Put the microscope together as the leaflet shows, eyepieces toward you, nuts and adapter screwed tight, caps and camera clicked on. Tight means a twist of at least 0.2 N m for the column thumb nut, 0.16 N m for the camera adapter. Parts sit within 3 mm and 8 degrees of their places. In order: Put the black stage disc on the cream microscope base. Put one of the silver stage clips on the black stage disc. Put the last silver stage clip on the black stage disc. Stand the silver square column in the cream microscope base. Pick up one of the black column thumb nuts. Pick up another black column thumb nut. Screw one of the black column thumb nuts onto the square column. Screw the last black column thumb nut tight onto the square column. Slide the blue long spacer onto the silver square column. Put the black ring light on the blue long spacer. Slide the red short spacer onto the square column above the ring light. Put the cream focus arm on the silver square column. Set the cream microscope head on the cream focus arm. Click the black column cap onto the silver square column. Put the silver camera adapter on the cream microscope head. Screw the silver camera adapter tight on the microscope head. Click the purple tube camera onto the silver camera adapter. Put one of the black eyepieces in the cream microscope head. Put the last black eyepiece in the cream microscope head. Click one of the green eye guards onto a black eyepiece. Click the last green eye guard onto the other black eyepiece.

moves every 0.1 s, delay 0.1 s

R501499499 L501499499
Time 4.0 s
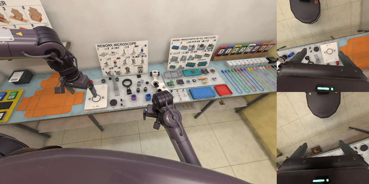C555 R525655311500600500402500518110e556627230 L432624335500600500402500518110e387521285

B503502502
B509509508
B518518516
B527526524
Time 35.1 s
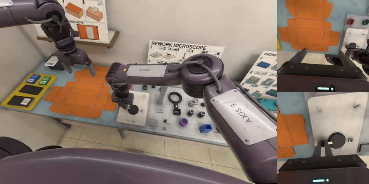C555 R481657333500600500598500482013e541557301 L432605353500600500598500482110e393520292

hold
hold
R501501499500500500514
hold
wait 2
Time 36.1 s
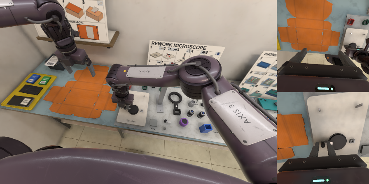C555 R481659333500600500598500482027e540557301 L432605353500600500598500482110e393520292

R504483498500499500500
R515479495500495500500
R528480490500490500500
R543486486500484500500
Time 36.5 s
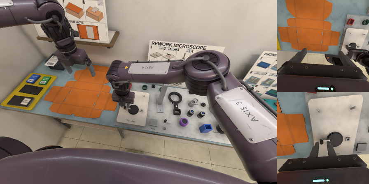C555 R484653332500600500599500485027e545553302 L432605353500600500598500482110e393520292

R553493482500481500500
R556497481500480500500
R555499481500479500500e548483492
R555500481500479500500
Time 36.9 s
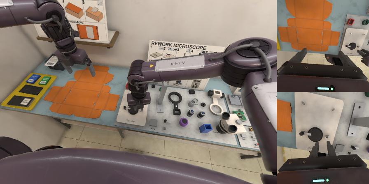C555 R504649325500600500599500513027e567546302 L432605353500600500598500482110e393520292

R553500482500480500500
R548502483499483499500
R543504485499485499500
R535506488500487500500
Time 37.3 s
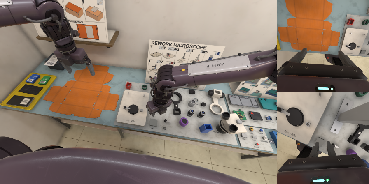C555 R527649317500600500591500542027e587539295 L432604353500600500598500482110e392520292

R526508491500490500500
R517510494500494500500
R509510496500497500500
R504506498
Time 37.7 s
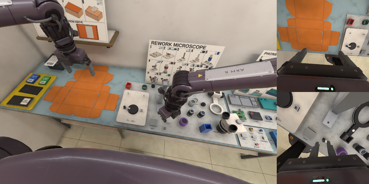C555 R538652313500600500583500555027e595539290 L432604353500600500598500482110e392520292

R501501499
hold
hold
R501504499
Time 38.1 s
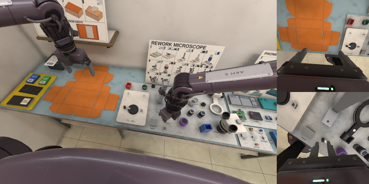C555 R540654312500600500583500556027e596540290 L432604353500600500598500482110e392520292

R501510499e500511502
R500515499e501520502
R501516499e502521501
R501514499e500516501
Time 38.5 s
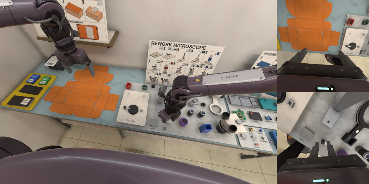C555 R540659312500600500583500556027e596545291 L432605353500600500598500482110e392520292

R501509500
R501504498
hold
hold
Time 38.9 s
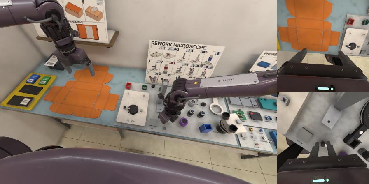C555 R540663312500600500583500556027e596549291 L432604353500600500598500482110e392520292

R500500499
R500500499500500500474
hold
hold
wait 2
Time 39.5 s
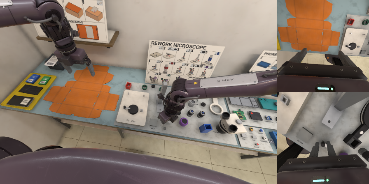C555 R540663312500600500583500556027e596549291 L432605353500600500598500482110e392520292

hold
R501498499
R501493499
R500486499500501500500
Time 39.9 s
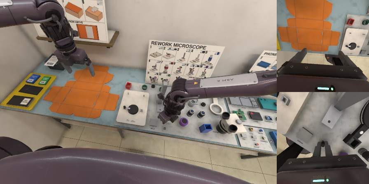C555 R540663312500600500583500556013e596549291 L432604353500600500598500482110e392520292

R498480497500506500500
R495477495500513500500
R490480492500523500500
R485485489500532500500
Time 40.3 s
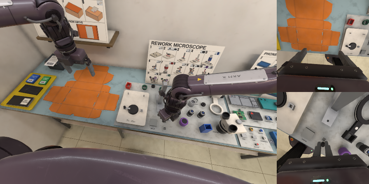C555 R539656312500600500586500551013e598546290 L432604353500600500598500482110e392520292

R482488487500538500500
R481490487500542500500e491507506
R481492488500544500500e489506507 Le502499503
R481492490500544500500e487507507
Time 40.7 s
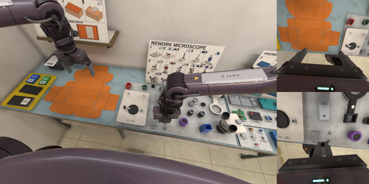C555 R532649307500600500600500502013e595548291 L432605353500600500598500482110e392520292

R482494495500544500500e486504508 Le502500502
R483495500500544500500e483497509 Le502499502
R484496507500545500500e484499508 Le503499503
R485497512500545500500e485499507
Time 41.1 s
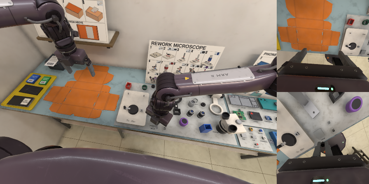C555 R522647305500600500573500432013e589549295 L432605353500600500598500482110e392521292

R486498516500544500500e483497507
R486499519500544500500e485501507
R487500520500544501500e483499506 Le503497503
R487500520501544500500e482495506
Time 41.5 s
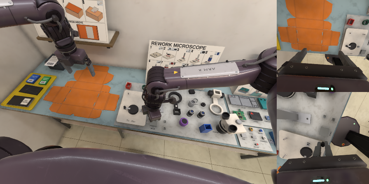C555 R516646311500600500522500402013e582549298 L432605353500600500598500482110e393520292

R487499521501543500500e481495505
R487499520500542500500e483501505
R489499518500538500500e485506504
R491500516500533500500e483498503
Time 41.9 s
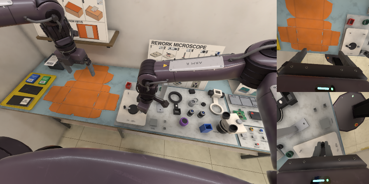C555 R510646322500600500449500414013e574548301 L432605353500600500598500482110e393520292

R493504511500525500500e487501503
R495506507501517500500e491508502
R498511502501509501500e495509502
R501513500 Le502502503
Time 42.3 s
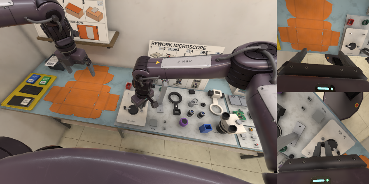C555 R506648328501600500419500441013e569549302 L432605353500600500598500482110e393520292

R501508500e498505501
R501502498500500500500
hold
hold
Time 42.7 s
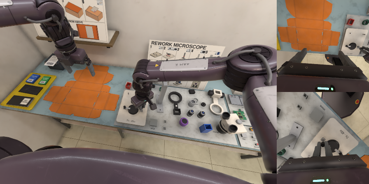C555 R506651328500600500418500443013e568551302 L432604353500600500598500482110e393520291

R501500499
hold
hold
hold
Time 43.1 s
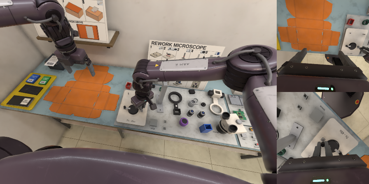C555 R506651328500600500418500443013e568551302 L432605353500600500598500482110e393520292

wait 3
R501506498
R501511498500501499500
R501510498
R500506499
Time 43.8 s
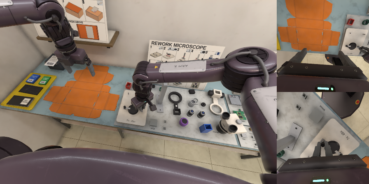C555 R506654328500600500418500443013e567553302 L432605353500600500598500482110e393520292

R500505499
R501504498
R501504498
R501505498
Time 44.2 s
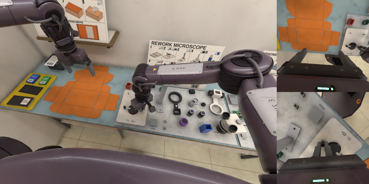C555 R506656328501600500417501444013e567554302 L432605353500600500598500482110e393520292

hold
hold
R501501499500500500529
hold
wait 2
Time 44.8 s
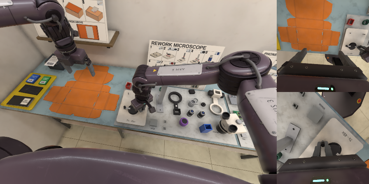C555 R506658328501600500417501444013e566555302 L432605353500600500598500482110e393520292

hold
hold
hold
hold
R501497499
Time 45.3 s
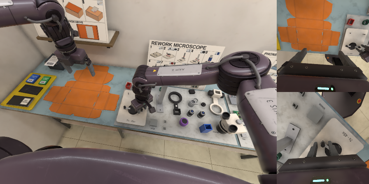C555 R506658328501600500417501444037e566555302 L432605353500600500598500482110e393520292

R501490498
R501481499500499501500
R505469502500495501500
R510459504500490500500e509472498
